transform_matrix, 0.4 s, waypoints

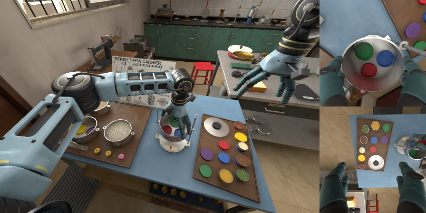R 520 -223 338, 0 0 -100, 0 100 0, 112, tips 19 -66 131, 19 66 131, -19 66 131, -19 -66 131. L 491 33 144, -1 1 -100, -68 -74 0, 112, tips 19 71 127, 19 -71 128, -19 -72 127, -19 74 126. Base. Head 14 44. Camera 135 18 588, 70 17 -69, 23 -97 0
right matrix: -1.000 0.000 -0.002 0.520 0.000 1.000 0.001 -0.223 0.002 0.001 -1.000 0.338; gripper: 0.112; thumb: 0.019 -0.066 0.131; index: 0.019 0.066 0.131; middle: -0.019 0.066 0.131; ring: -0.019 -0.066 0.131
left matrix: 0.735 -0.678 -0.012 0.491 -0.678 -0.735 0.011 0.033 -0.016 0.000 -1.000 0.144; gripper: 0.112; thumb: 0.019 0.071 0.127; index: 0.019 -0.071 0.128; middle: -0.019 -0.072 0.127; ring: -0.019 0.074 0.126
base: 0.000 0.000 0.000
head: 0.236 0.764

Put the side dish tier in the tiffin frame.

right matrix: -1.000 0.000 -0.002 0.520 0.000 1.000 0.000 -0.223 0.002 0.000 -1.000 0.338
left matrix: 0.735 -0.678 -0.009 0.491 -0.678 -0.735 0.009 0.033 -0.012 -0.001 -1.000 0.064; thumb: 0.019 0.043 0.135; index: 0.020 -0.027 0.135; middle: -0.018 -0.023 0.134; ring: -0.018 0.034 0.134
